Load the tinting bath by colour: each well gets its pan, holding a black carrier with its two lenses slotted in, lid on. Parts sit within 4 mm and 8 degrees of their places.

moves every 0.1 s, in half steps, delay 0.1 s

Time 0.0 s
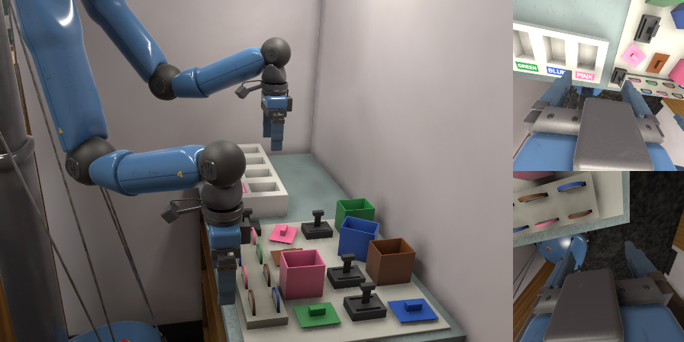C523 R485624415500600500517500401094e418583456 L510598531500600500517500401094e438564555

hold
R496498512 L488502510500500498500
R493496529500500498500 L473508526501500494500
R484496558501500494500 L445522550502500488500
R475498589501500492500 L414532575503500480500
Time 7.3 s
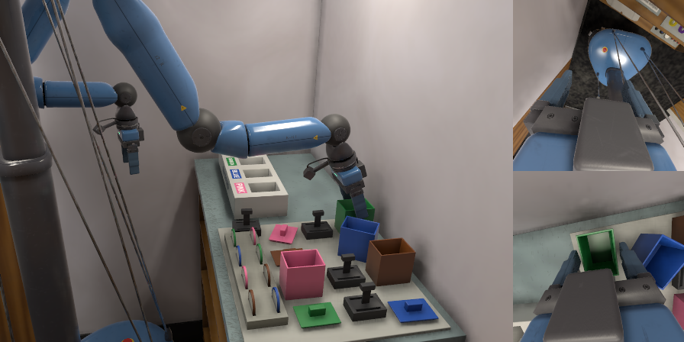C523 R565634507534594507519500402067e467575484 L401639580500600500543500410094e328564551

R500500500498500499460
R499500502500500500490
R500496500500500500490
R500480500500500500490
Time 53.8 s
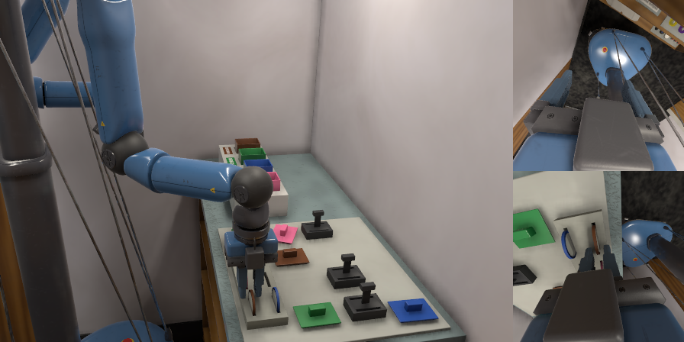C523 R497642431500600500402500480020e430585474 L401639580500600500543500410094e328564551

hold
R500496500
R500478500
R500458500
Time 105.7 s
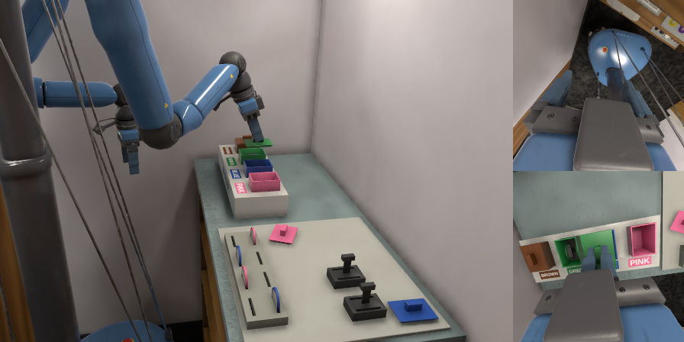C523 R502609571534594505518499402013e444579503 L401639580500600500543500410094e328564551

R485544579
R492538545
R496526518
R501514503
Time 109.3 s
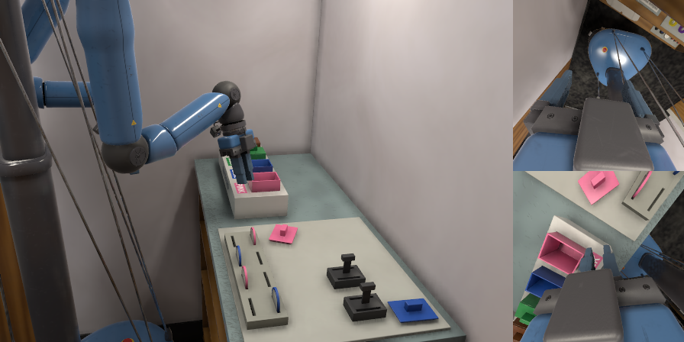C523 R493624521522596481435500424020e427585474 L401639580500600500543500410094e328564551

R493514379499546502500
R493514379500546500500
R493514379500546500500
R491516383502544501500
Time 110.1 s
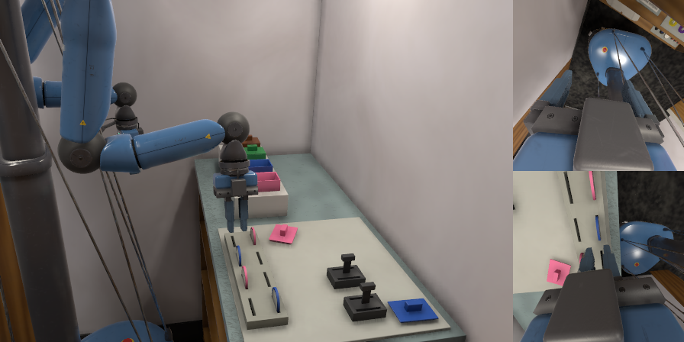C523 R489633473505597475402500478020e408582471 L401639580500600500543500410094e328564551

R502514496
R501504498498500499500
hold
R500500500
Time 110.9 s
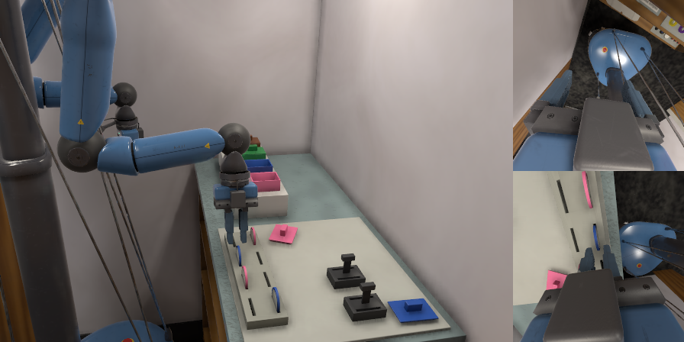C523 R489638470504597474402499481020e408582471 L401639580500600500543500410094e328564551

R501524498
R500518500
R498512499500500500480
hold
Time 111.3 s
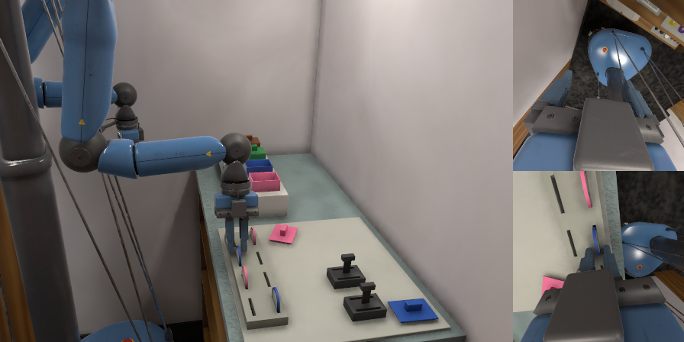C523 R490643470504597474402499481020e409583472 L401639580500600500543500410094e328564551

hold
hold
hold
R500500500
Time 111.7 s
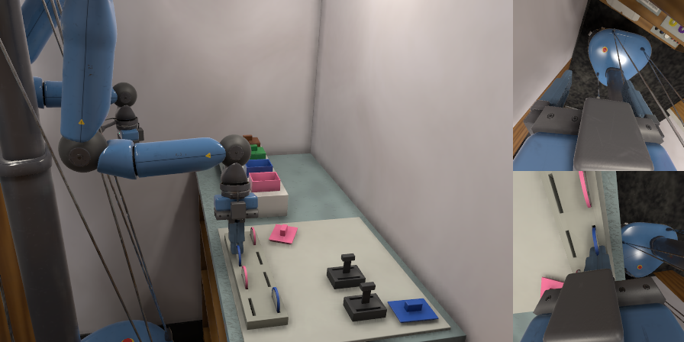C523 R489644470504597474402499481004e408582472 L401639580500600500543500410094e328564551

R500496500
R500480500
R500462500
R500462500
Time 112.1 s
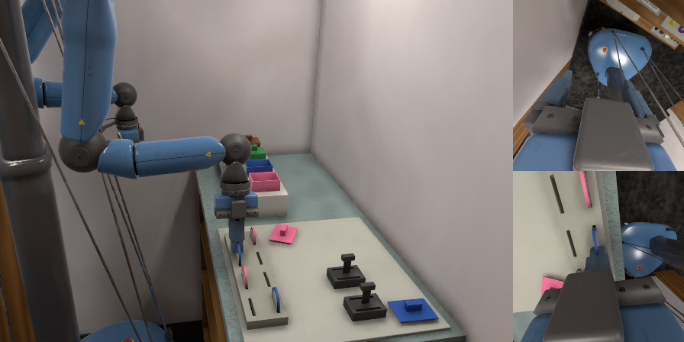C523 R490642470504597474402499481003e408582472 L401639580500600500543500410094e328564551

R501470498500498500500
R514484489500488500500
R533496478500474500500
R562500459500452500500
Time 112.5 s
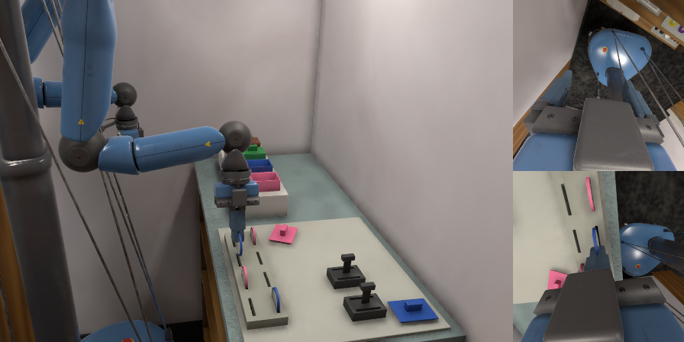C523 R491635469505597475403499477003e409583472 L401639580500600500543500410094e328564551

R586500441500432500500
R596498433500422500500
R601498428501418498500
R603498427499416497500
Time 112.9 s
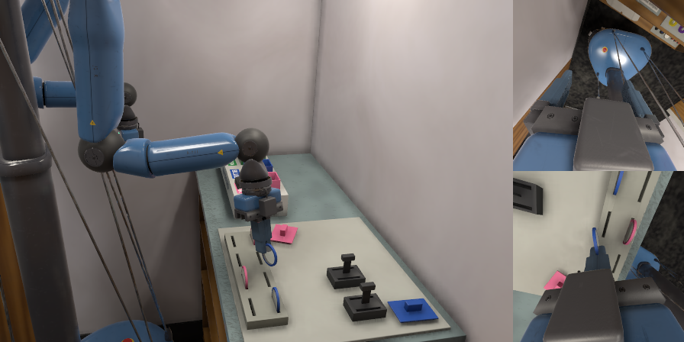C523 R507635457515597480423499436003e419584476 L401639580500600500543500410094e328564551

R603498427499416497500
R603498427500416500500
R600498430500420500500
R586498441501430498500
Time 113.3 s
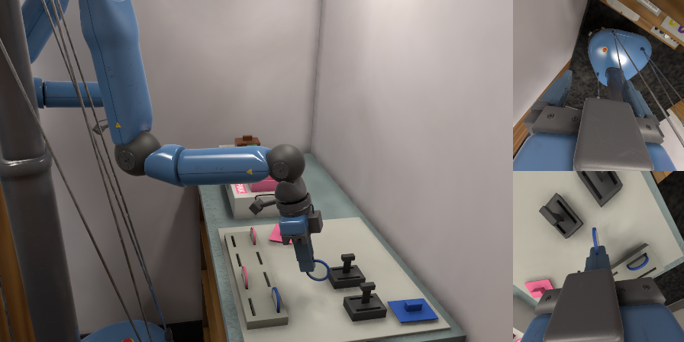C523 R530635441525597494477500403003e440584471 L401639580500600500543500410094e328564551

R566500454501446498500
R539502474498468499500
R518506491498486499500
hold
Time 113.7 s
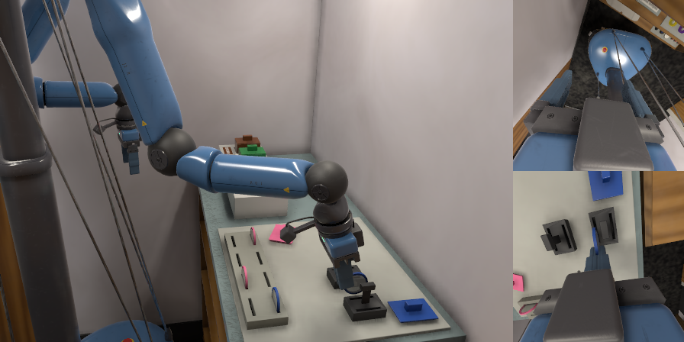C523 R545636431525597505517500402003e457579461 L401639580500600500543500410094e328564551

hold
hold
hold
hold
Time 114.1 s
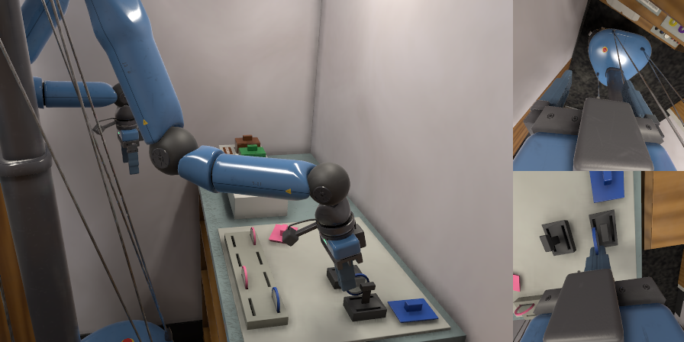C523 R545636431526597505519500402003e458578461 L401639580500600500543500410094e328564551

R502504501
R501506503
R503508504
R504508502
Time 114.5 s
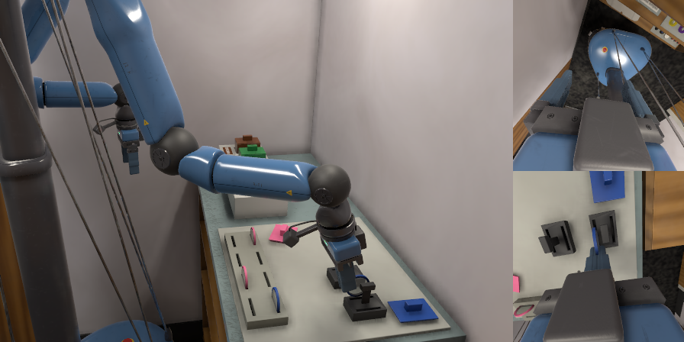C523 R546637431525597505519500402003e458578461 L401639580500600500543500410094e328564551

R504508500
R504510500
R504510500
R504510502
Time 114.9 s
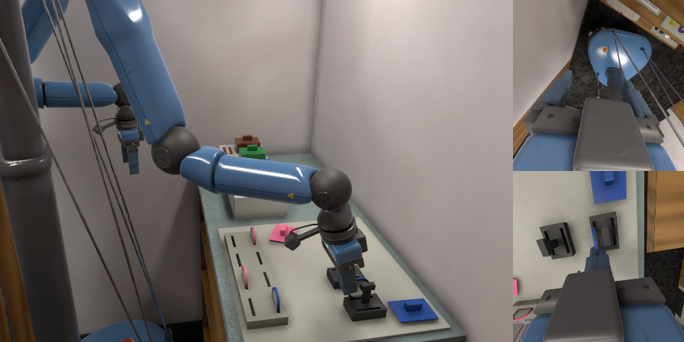C523 R547639431525597505519500402003e459578461 L401639580500600500543500410094e328564551

R504510502
R504510502
R504510500
R504510500
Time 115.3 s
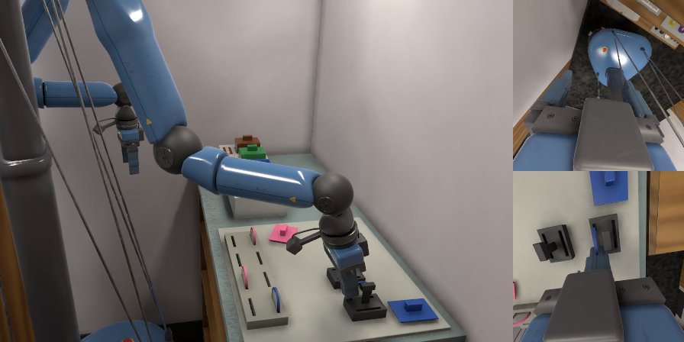C523 R548642432525597505519500402003e460578461 L401639580500600500543500410094e328564551

hold
R500502500
R500500500
hold
R500500500500500500510
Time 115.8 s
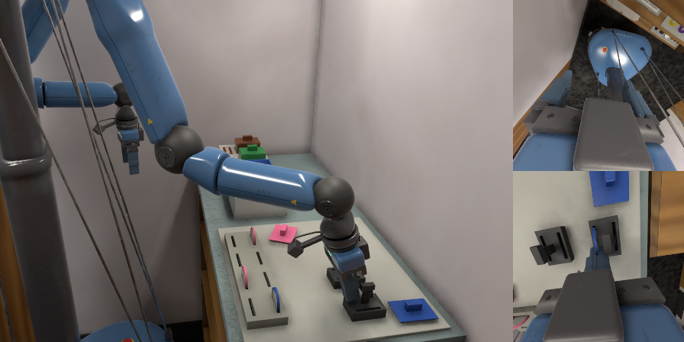C523 R548643432526597505519500402003e460577461 L401639580500600500543500410094e328564551

hold
hold
hold
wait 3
R496488500
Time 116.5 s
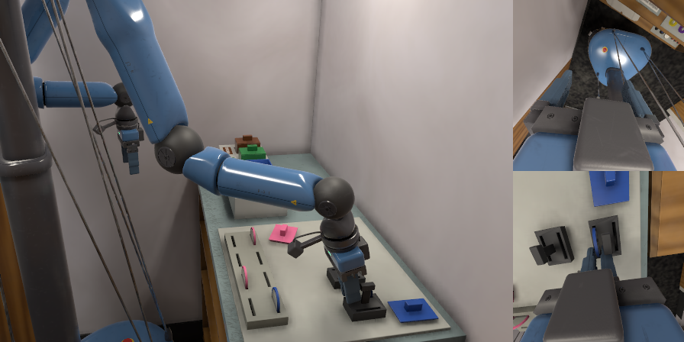C523 R548643432526597505519500402013e460577461 L401639580500600500543500410094e328564551

R487472498
R486468498
R490478498500500500507
R489488499500508500500
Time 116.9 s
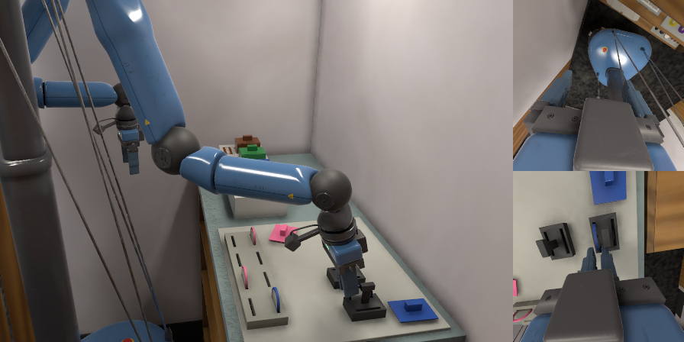C523 R546639431526597505519500402013e458578461 L401639580500600500543500410094e328564551

R484494501500520500500
R468496502500538500500
R449496505499560502500
R437492506500574500500
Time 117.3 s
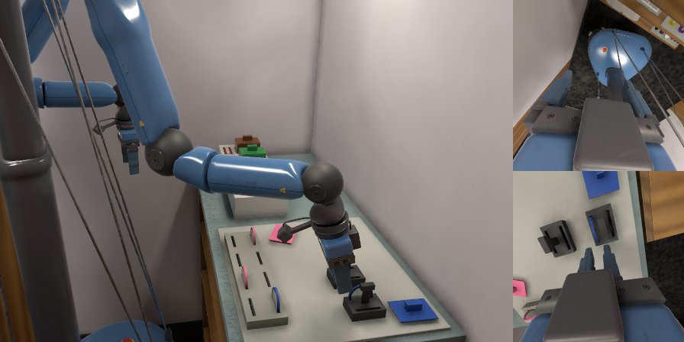C523 R542637431526597501503500400020e453580463 L401639580500600500543500410094e328564551

R433492506500580500500
R433492506500584500500
R434494504500584500500
R434494504499584502500
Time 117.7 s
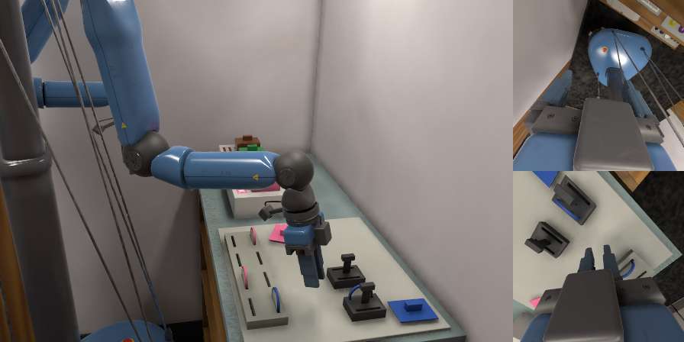C523 R528635433522597486446500416020e441584470 L401639580500600500543500410094e328564551

R434494504499584502500
R440496505500576500500
R452500504500560500500
R468508502502540501500
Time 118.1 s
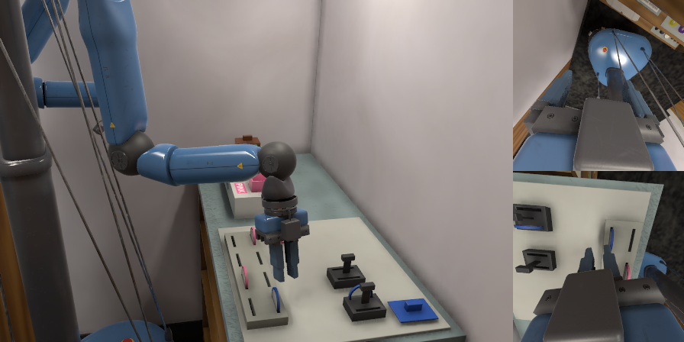C523 R513634434509596475407499462020e432585473 L401639580500600500543500410094e328564551

R484518501502520501500
R496516500
R500508500
hold
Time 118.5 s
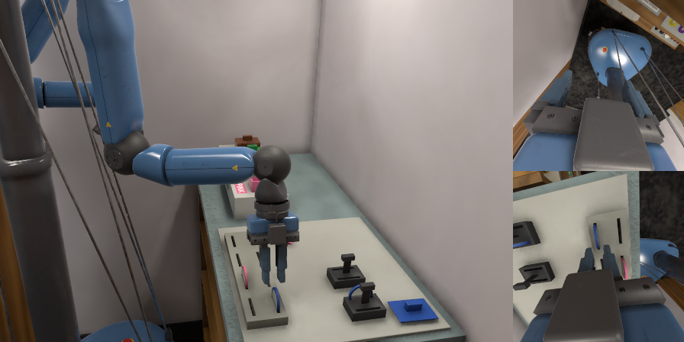C523 R509636434504597475402499481020e431585474 L401639580500600500543500410094e328564551

hold
R500500500
R499510497
R499522497
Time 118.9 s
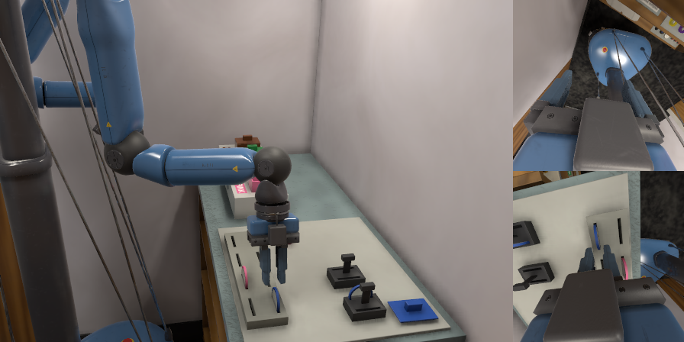C523 R509637434504597475402499481020e431585474 L401639580500600500543500410094e328564551

R500526500
R500524500
R500518500
R500512500499500502480
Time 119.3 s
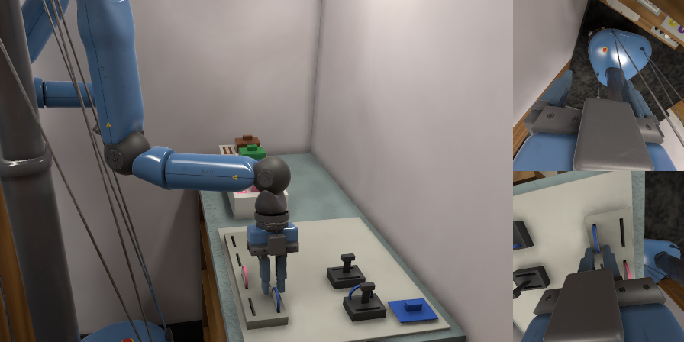C523 R509643434504597475402499481020e431585474 L401639580500600500543500410094e328564551

hold
hold
hold
hold
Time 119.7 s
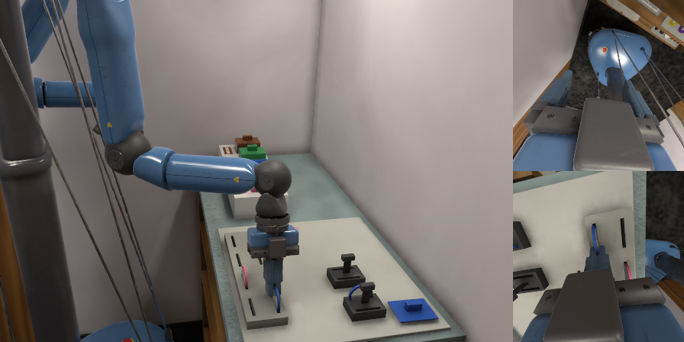C523 R509644434503597474402498481003e431585474 L401639580500600500543500410094e328564551

hold
R500496500
R500480500
R500466500
R498470499
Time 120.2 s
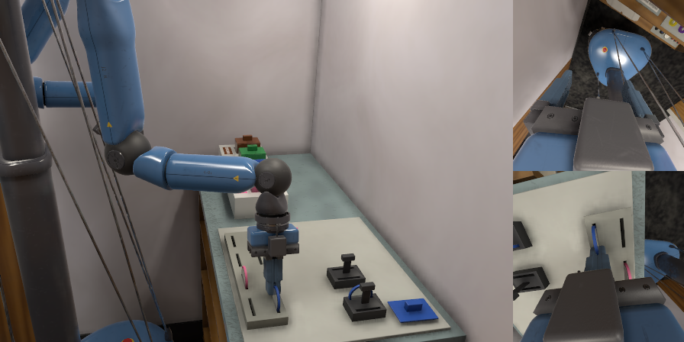C523 R509642434504597474402499481003e431585474 L401639580500600500543500410094e328564551

R500482500
R508490497500490500500
R521490492498474499500
R537488487501452498500
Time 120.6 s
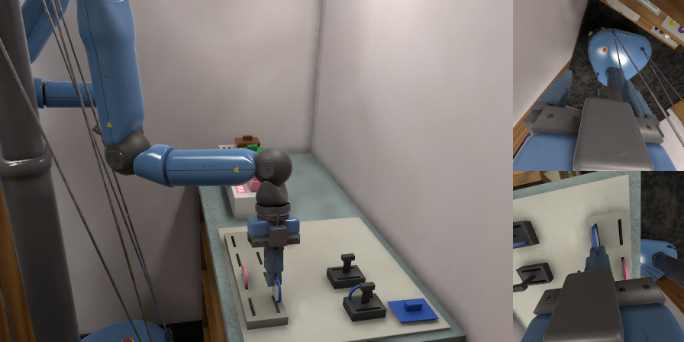C523 R509637433504597475403498478003e431585474 L401639580500600500543500410094e328564551

R552486483501432498500
R560482480501422498500
R561482478500418500500
R564480477500416500500
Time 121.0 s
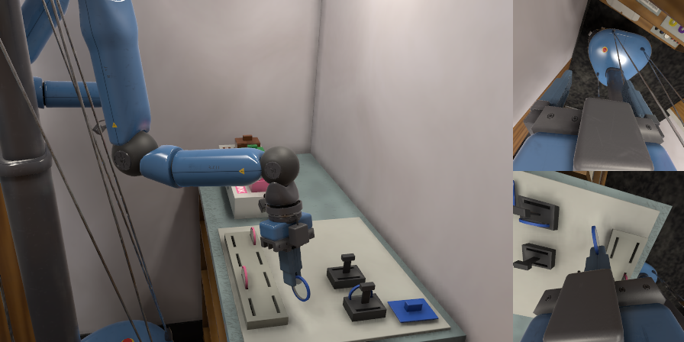C523 R520634430516597480423500436003e437584471 L401639580500600500543500410094e328564551

R564480477500416500500
R564486477500416500500
R565494480500418500500
R562510485501430498500
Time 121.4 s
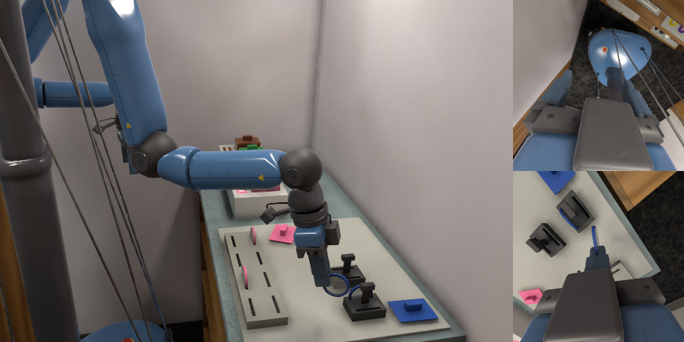C523 R534631425525597494477500403003e449582464 L401639580500600500543500410094e328564551

R555526491501446498500
R537530496500468500500
R520522501498488499500
R508510502498498499500
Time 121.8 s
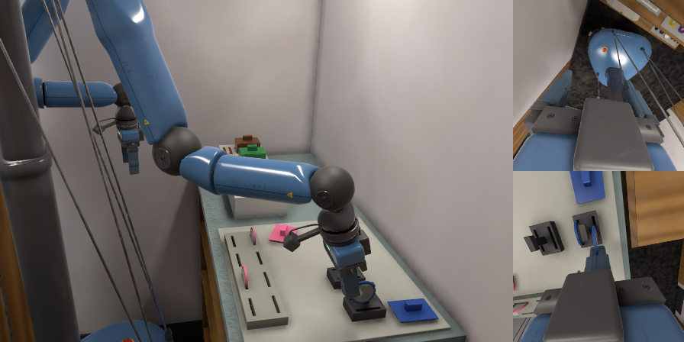C523 R546635422525597505518501402003e461577457 L401639580500600500543500410094e328564551

hold
hold
R497500501
hold
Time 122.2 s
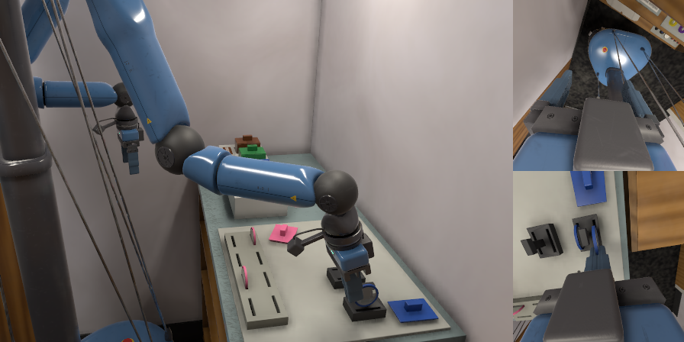C523 R547636423525597505519500402003e462576457 L401639580500600500543500410094e328564551

R502504501500498500500
R502506501502496501500
R504508502
R504510502
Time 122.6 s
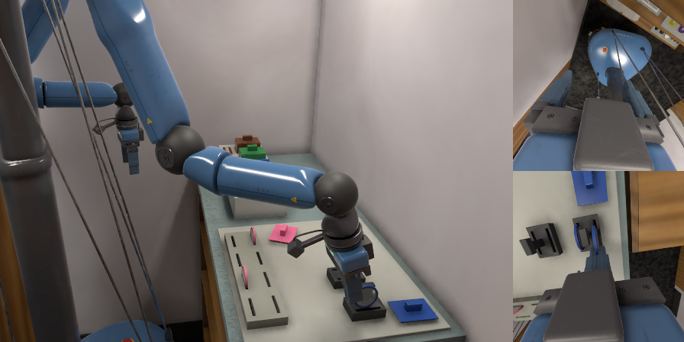C523 R547637423525597506520500402003e462576457 L401639580500600500543500410094e328564551

R504510502
R504510500
R504510500
R504510502
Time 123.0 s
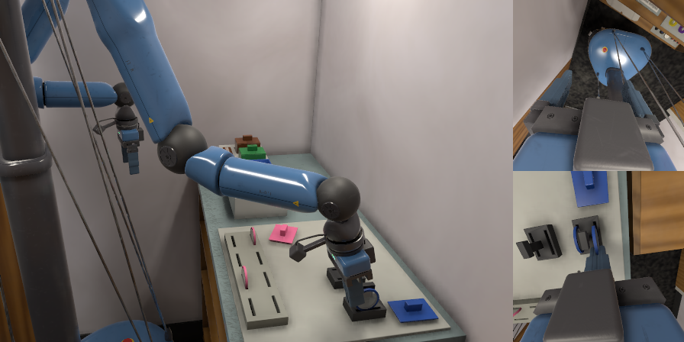C523 R548640423525597506521501402003e463576456 L401639580500600500543500410094e328564551

R504508502
R504508500
R504510500
R504510502
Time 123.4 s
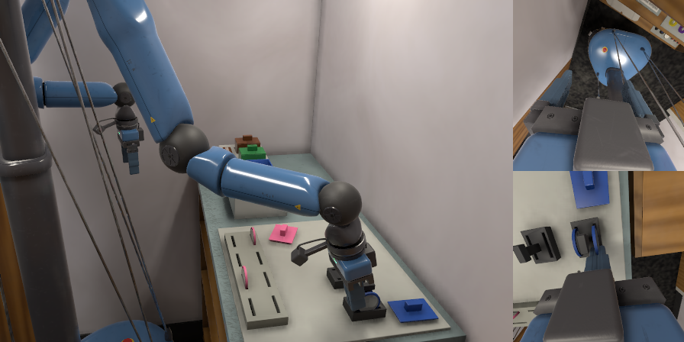C523 R549642423525597506521501402003e464575456 L401639580500600500543500410094e328564551

hold
hold
R500500500
hold
R500500500500500500510
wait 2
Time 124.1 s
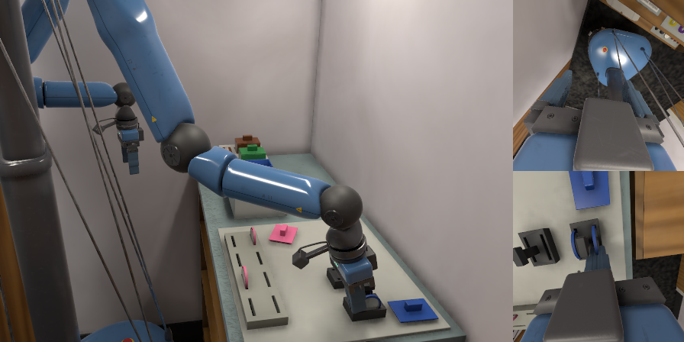C523 R550643423525597506521501402003e465575456 L401639580500600500543500410094e328564551

hold
hold
hold
R498496499
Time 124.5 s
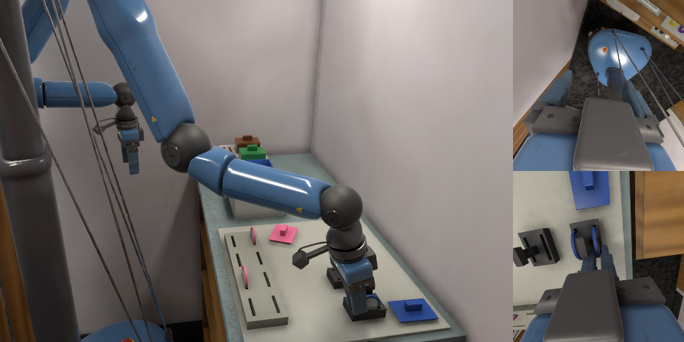C523 R550643423525597506521501402013e465575456 L401639580500600500543500410094e328564551

R492482498
R486464498500500500513
R485448499499500497500
R491444505500500496500
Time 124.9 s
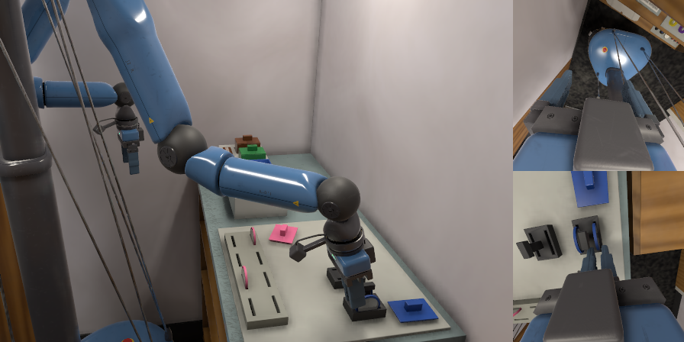C523 R548638423525597506521500402013e463576457 L401639580500600500543500410094e328564551

R513460515501502494500
R534480523502502492500
R538486522502500490500
R531486519502500492500
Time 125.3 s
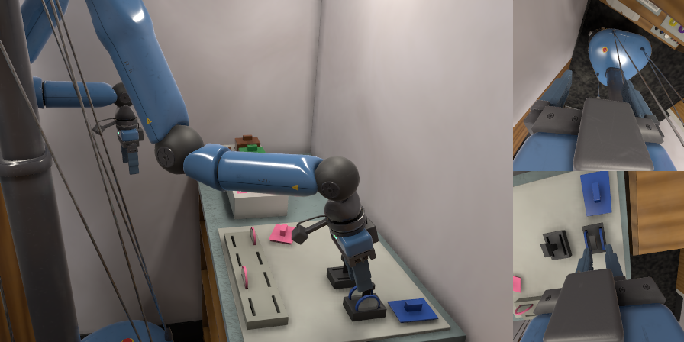C523 R551630426531595506520500402026e461577458 L401639580500600500543500410094e328564551

R517494510
R506504505501500498500
R501506503
R500502500
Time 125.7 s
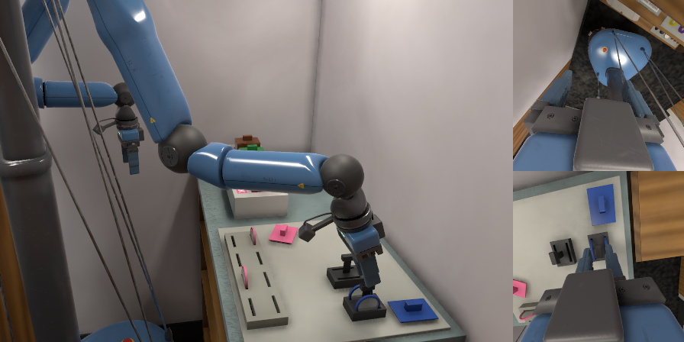C523 R555630429533594507520500402026e463576459 L401639580500600500543500410094e328564551

hold
hold
R500510500
R500518500500498500500
R500520500
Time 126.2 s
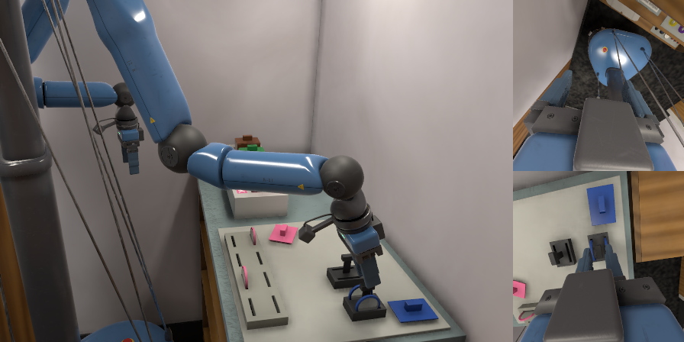C523 R555631429534594507520500402026e463576459 L401639580500600500543500410094e328564551

R500518500
R497516501
R499510502500500500474
R500504500
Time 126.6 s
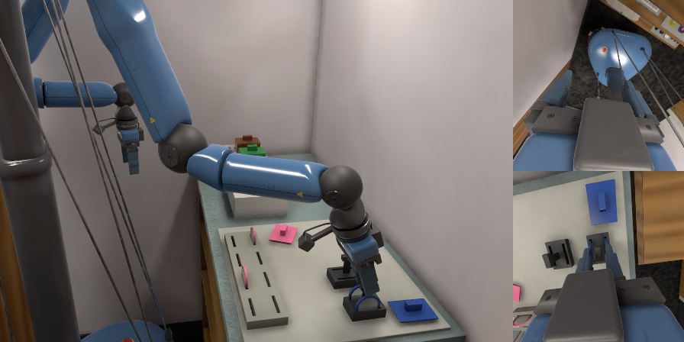C523 R555635429534594507520500402026e463576459 L401639580500600500543500410094e328564551

hold
hold
hold
hold
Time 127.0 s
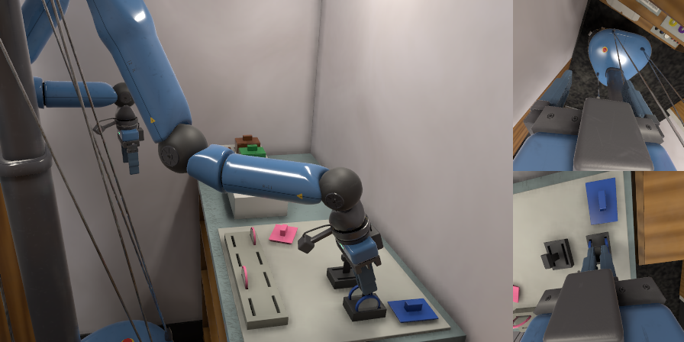C523 R555635429533594507520500402011e463576458 L401639580500600500543500410094e328564551

R500496500
R500478500
R498454504
R491428518
